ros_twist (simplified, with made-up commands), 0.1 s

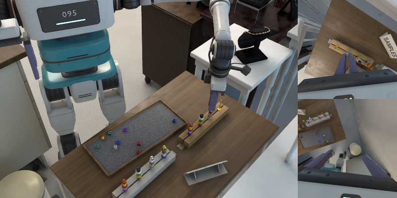R 425 -200 384, 0 0 -100, 0 -100 0, 128. L 451 436 97, 0 0 -100, 90 -44 0, 12. Camera 1153 -36 966, -66 21 -72, 30 95 0

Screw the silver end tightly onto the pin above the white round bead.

right_twist: {linear: {x: 0.000, y: 0.000, z: 0.000}, angular: {x: 0.00, y: 0.00, z: 0.00}}
right_gripper: {position: 0.128}
left_twist: {linear: {x: 0.000, y: 0.000, z: 0.000}, angular: {x: 0.00, y: 0.00, z: -2.09}}
left_gripper: {position: 0.008}
